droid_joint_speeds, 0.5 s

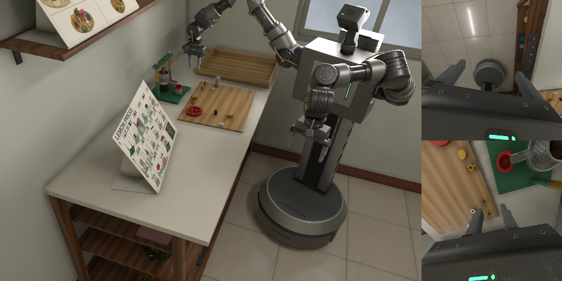R joints -7 139 -56 100 -19 39 -91, 247 -717 158, 1 0 -100, 25 -97 0, 38. L joints 126 0 -128 66 -71 48 152, 607 102 234, 0 0 -100, 0 -100 0, 110. Torso joints 627. Base. Camera 1576 373 1001, -64 -46 -62, -61 79 5

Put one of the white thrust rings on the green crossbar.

[0.20, -0.13, -0.29, 0.59, 0.06, -0.66, 0.01, 0.66, 0.00, 0.00, 0.00, 0.00, 0.00, 0.00, 0.00, 0.00, 0.000, 0.000, 0.000, 0.000]
